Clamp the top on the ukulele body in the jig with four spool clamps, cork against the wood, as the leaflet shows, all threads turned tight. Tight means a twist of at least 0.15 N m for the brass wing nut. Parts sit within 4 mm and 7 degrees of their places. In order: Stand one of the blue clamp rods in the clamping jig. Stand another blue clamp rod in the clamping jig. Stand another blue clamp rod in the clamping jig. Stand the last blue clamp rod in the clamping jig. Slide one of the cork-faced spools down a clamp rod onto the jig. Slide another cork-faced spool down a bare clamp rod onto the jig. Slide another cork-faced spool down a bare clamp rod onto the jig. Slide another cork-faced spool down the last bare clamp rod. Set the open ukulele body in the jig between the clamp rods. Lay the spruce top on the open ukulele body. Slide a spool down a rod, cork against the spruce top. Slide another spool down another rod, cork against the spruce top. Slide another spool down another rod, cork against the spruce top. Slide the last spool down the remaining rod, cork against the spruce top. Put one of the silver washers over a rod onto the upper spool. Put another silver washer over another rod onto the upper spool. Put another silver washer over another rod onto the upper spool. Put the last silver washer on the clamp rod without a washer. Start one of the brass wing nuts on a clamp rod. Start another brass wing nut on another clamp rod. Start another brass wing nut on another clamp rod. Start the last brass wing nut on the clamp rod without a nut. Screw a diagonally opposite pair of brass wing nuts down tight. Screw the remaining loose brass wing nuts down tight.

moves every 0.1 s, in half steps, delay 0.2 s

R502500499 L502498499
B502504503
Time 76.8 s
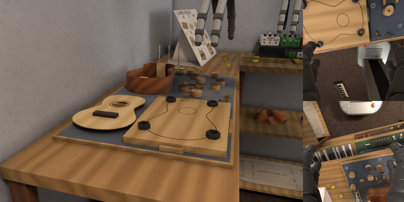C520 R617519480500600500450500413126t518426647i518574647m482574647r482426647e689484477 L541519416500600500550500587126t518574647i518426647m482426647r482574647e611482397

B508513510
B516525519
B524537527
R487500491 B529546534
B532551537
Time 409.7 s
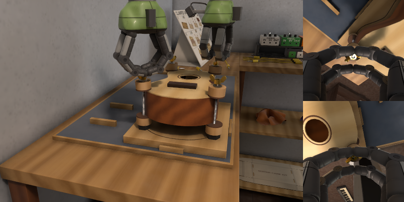C520 R543536423500600500554500584000t518493630i518506630m482508630r482495630e615486447 L497537388500600500592500539000t518508630i518494629m482494630r482506630e570478366

R502498499500618500500t500501499 L502498501500618500500
R502500501500618500500 L502498501500618500500t500496498i500506497m500507496r500494497
R502500499500618500500 L502500499500620500500t500494496i500509495m500511494r500490494
R502500499500618500500 L502500499500618500500i500510495r500489494
R502500499500618500500r500502499 L502498499500618500500i500509495m500511494
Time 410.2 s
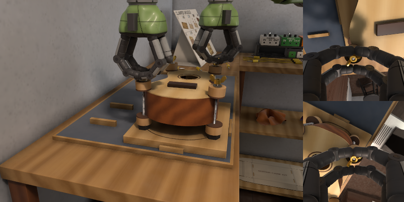C520 R543537423500600500600500494000t518493630i518506630m482508630r482495630e615492447 L497538388500600500578500438000t518507630i518495629m482494630r482506630e570484366

R502500499500618500500 L502498499498618501500
R502500499500618500500 L502498501498618501500t500494497
R502500499500618500500e493512498 L502498501500618500500r500489494e497506503
R502500499500618500500 L502500499500620500500
R502500501500618500500e498502499 L502500499500618500500m500512493r500488494
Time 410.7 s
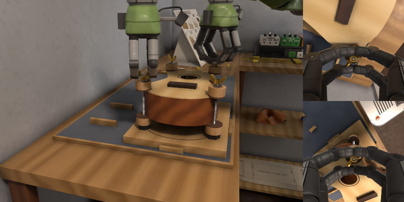C520 R543537423500600500552500415000t518493630i518506630m482508630r482495630e614496447 L497538388500600500494500400000t518507630i518496629m482495630r482505630e570488367

R502500499499618498500e498496501 L502498499500618500500
R502500499500618500500 L502498499500618500500
R502500499500618500500e500502500 L502500499500618500500m500512493
R502494499 L502496501500568500500
R502488501500478500500 L502488501500476500500e498504501
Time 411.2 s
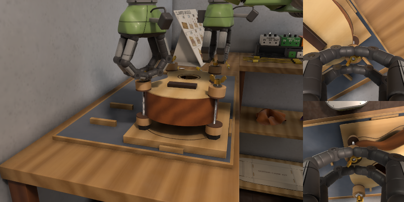C520 R543537423500600500450500413000t518493630i518506630m482508630r482495630e613498446 L497538388500600500409500458000t518507630i518496629m482494631r482505630e569491367

R502482501498408501500e502488501 L504482501500408500500e498492501
R504482501498384501500 L502480499500384500500
R502486499500380500500 L502486499500380500500
R502492499502382499500 L502492499500382500500
R502496499501382502500 L502496501500382500500
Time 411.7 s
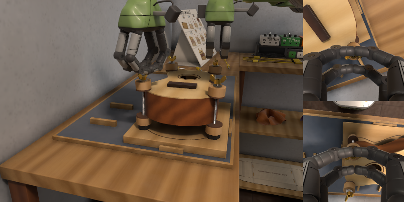C520 R543534423500600499491499400000t518493630i518506630m482508630r482495630e613494447 L497534388500600501436500423000t518506630i518496629m482494631r482505630e569490367

R502498499499382502500r500501499 L502498501500382500500
R502500501500382500500 L502498499500382500500
R502500501500380500500 L502498499500380500500r500489494
R502500499500380500500e502490501 L502498499500380500500t500499499i500503499m500506497r500495498e500486500
R502500499501382502500 L502500499500382500500t500500499i500500499m500504498r500497498
